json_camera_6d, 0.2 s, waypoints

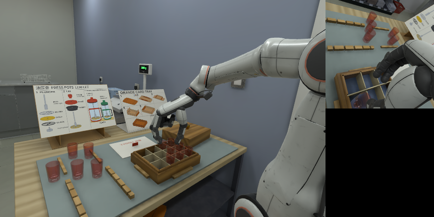R 24 126 685, -6 97 22, -100 -8 6, 49, tips 21 31 177, 34 101 178, 9 102 178, -14 57 94, -31 56 84. Base. Camera 1278, 6 -97 -23
{"arm": {"position": [0.024, 0.126, 0.685], "rotation": [-0.075, 0.217, -0.973, -0.995, -0.078, 0.059], "gripper": 0.049, "thumb": [0.021, 0.031, 0.177], "index": [0.034, 0.101, 0.178], "middle": [0.009, 0.102, 0.178], "ring": [-0.014, 0.057, 0.094], "little": [-0.031, 0.056, 0.084]}, "base": [0.000, 0.000, 0.000]}

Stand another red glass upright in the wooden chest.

{"arm": {"position": [-0.012, 0.107, 0.671], "rotation": [-0.078, 0.221, -0.972, -0.995, -0.074, 0.063], "gripper": 0.049, "thumb": [0.021, 0.031, 0.177], "index": [0.034, 0.101, 0.178], "middle": [0.009, 0.102, 0.178], "ring": [-0.014, 0.057, 0.093], "little": [-0.030, 0.055, 0.084]}, "base": [0.000, -0.001, 0.000]}
